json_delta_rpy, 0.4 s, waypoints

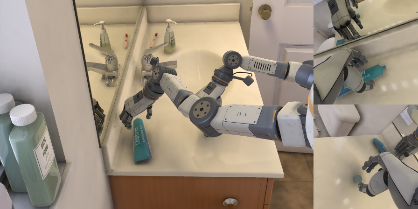R 486 35 59, -1 0 -100, 17 99 -1, 36, tips 15 22 124, 24 73 125, 6 73 125, -10 40 65, -21 39 59. L 665 194 65, 17 -22 -96, -56 -82 9, 52, tips 15 -16 124, 21 -83 126, 4 -84 125, -12 -83 122, -28 -85 109. Camera -193 802 820, 65 -52 -56, -65 -76 -5

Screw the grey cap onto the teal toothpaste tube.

{"right": {"position": {"x": -0.6, "y": 0.3, "z": -35.8}, "grip": 0.32, "thumb": {"thumb_x": 0.0, "thumb_y": 4.9, "thumb_z": -0.5}, "index": {"index_x": 0.0, "index_y": -3.9, "index_z": -0.5}, "middle": {"middle_x": 0.0, "middle_y": -2.5, "middle_z": 0.0}, "ring": {"ring_x": 0.4, "ring_y": 0.0, "ring_z": -0.5}, "little": {"little_x": -0.1, "little_y": 0.0, "little_z": 0.0}}, "left": {"position": {"x": -3.7, "y": 3.9, "z": -37.0}, "rotation": {"roll": -0.2, "pitch": 1.5, "yaw": 0.0}, "grip": 0.51, "thumb": {"thumb_x": 0.0, "thumb_y": 1.5, "thumb_z": -0.5}, "index": {"index_x": 0.0, "index_y": 4.2, "index_z": -0.1}, "middle": {"middle_x": 0.0, "middle_y": 5.3, "middle_z": -0.3}, "ring": {"ring_x": 0.0, "ring_y": 4.0, "ring_z": 0.0}, "little": {"little_x": 0.1, "little_y": 3.3, "little_z": 0.1}}}
